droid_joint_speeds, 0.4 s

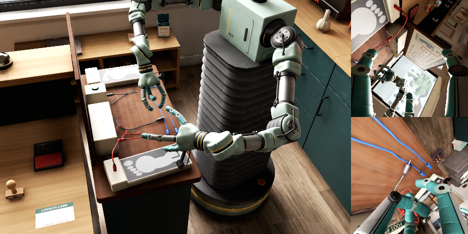R joints 91 30 -112 99 112 -39 -13, 508 -1 70, 6 59 -81, 9 80 59, 34, tips 0 28 103, 20 12 146, -20 11 147. L joints 50 48 -27 73 -86 80 -20, 630 285 231, 44 -85 -28, 86 30 42, 142, tips 0 82 147, 71 -41 147, -71 -41 147. Torso joints 409. Base. Camera 1048 1058 1122, -38 -62 -68, -87 50 3

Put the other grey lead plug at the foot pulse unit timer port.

[-0.02, -0.04, 0.07, -0.09, 0.18, -0.20, -0.27, 0.77, 0.000, 0.000, 0.000, 0.000, 0.000, 0.000, 0.000, 0.000, 0.000, 0.00, 0.00, 0.00, 0.00, 0.00, 0.00, 0.00, 0.00, 0.000, 0.000, 0.000, 0.000, 0.000, 0.000, 0.000, 0.000, 0.000, 0.000, 0.000, 0.000, 0.000]
